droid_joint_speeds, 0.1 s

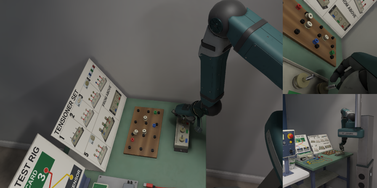R joints 51 66 123 -47 -19, 327 -330 911, -12 -16 -98, 81 -59 0, 17, tips 17 25 106, 17 69 108, 6 43 72. Torso joints 887. Camera 476 310 1824, 4 -66 -75, -100 1 -6

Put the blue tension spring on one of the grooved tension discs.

[0.00, -0.14, 0.12, 0.02, 0.00, 0.83, 0.000, 0.000, 0.000, 0.000, 0.000, 0.000, 0.000, 0.000, 0.000, 0.000]
